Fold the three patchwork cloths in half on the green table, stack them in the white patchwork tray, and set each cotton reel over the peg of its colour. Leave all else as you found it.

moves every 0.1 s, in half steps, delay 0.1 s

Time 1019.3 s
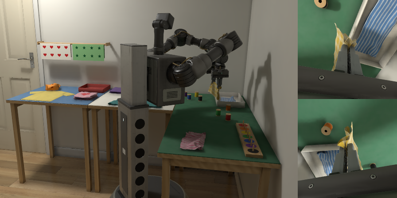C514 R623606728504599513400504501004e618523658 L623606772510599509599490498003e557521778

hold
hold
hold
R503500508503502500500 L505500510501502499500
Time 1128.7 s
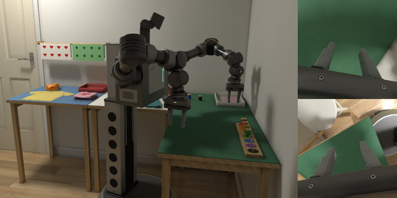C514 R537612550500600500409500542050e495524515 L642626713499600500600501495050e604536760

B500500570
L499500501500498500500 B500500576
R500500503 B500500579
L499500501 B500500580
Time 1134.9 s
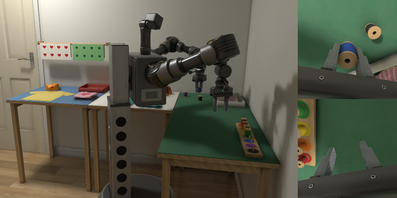C514 R597612609500600500403500476050e583524553 L598624773500600500578500562030e547535796

L541500424499494499500
L541498424
L541498424500496500500e550496438
L541498427500496500500
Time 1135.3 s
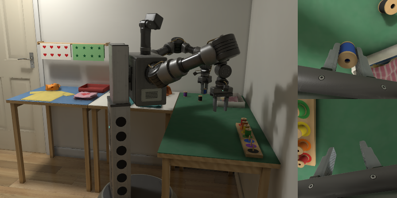C514 R597612609500600500403500476050e583524553 L605624761500600500576500565030e554536789

L541498427500494500500
L541500427
L541500427500496500500
L542500425501496499500
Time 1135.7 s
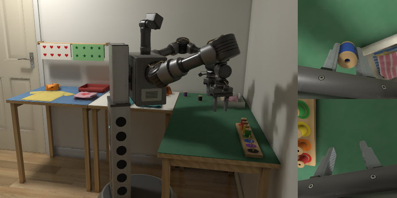C514 R597612609500600500403500476050e583524553 L614624745499600500574501567030e565537773

L541498427501494499500
L538498427
L532500440500496500500
L524500457
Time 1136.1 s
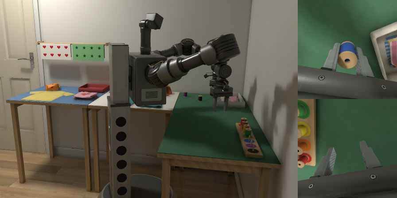C514 R597612609500600500403500476050e583524553 L621624731500600500572500569030e571538759

L513500479499498499500
L504498493
hold
hold
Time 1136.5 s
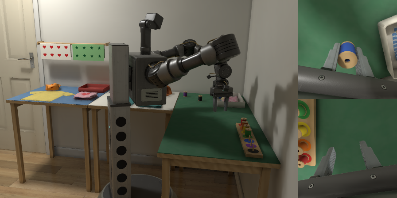C514 R597612609500600500403500476050e583524553 L623624726500600500571500570030e572539757

L500500500
B500500498
B500500491
B500500481
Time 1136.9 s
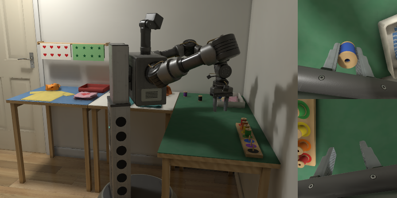C514 R596612608500600500403500477050e582524552 L624624726500600500572500569030e572539756

R499500499 B500500469
R498500496 L501498496 B500500459
B500500450
B500500442
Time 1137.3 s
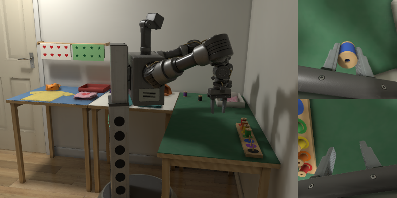C514 R589612596500600500401500488050e569524541 L630624709500600500579500561030e582539745

R499500499 L499500499 B500500435
L499500499 B500500428
B500500423
B500500420
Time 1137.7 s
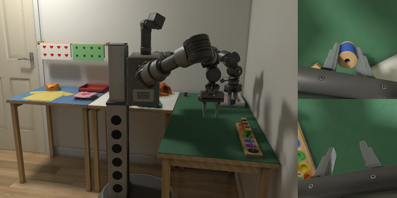C514 R573612576500600500400500508050e543524526 L636624678500600500590500544030e596539723

B500500417
L499498499 B500500416
B500500417
B500500419
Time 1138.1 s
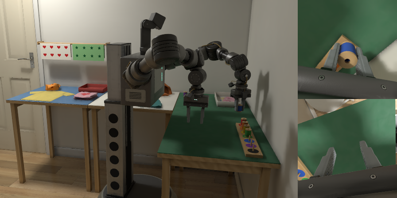C514 R552612559500600500404500529050e517524518 L635624645500600500597500524030e605539702

B500500422
B500500427
L500500503 B500500432
B500500439
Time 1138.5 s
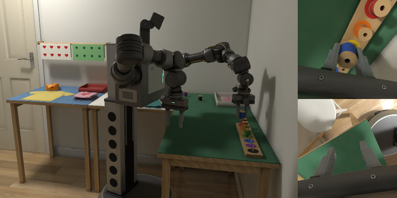C514 R524612545500600500414500551050e475524514 L626624608500600500600500499030e611539666

B500500446
L501500501 B500500455
B500500465
L503500503 B500500475
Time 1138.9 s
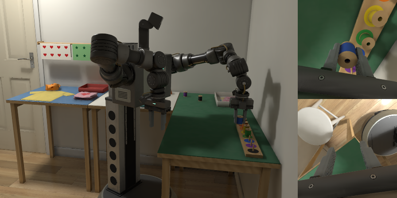C514 R508612540500600500422500563050e455524516 L617624590500600500599500486030e610539649

B500500485
R504500501 L502500504
hold
hold
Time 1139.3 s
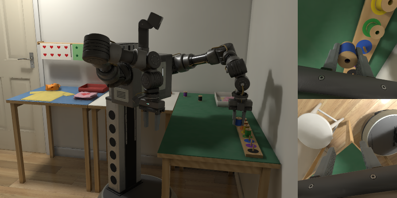C514 R505612540500600500424500565050e451524517 L615624586500600500599500483030e610539646

hold
hold
L508502494
L522504487e488500484
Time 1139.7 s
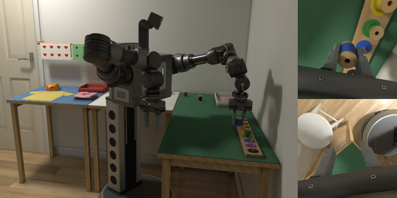C514 R505612540500600500424500565050e451524517 L616624586500600500599500483030e610539646

L536506478
L544508472500502500500
L548514470
L547520472
